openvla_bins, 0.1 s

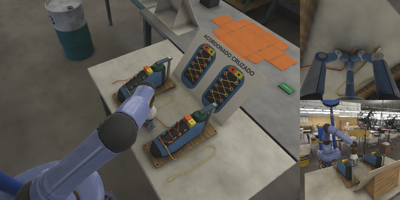R -18 115 992, 0 61 79, -55 -66 51, 0, tips 0 -11 132, 9 5 132, -3 2 132. Base. Camera 856, 0 -61 -79

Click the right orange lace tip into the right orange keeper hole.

128 128 128 128 128 128 1 128 128 128 128 128 128 128 128 128 128 128 128
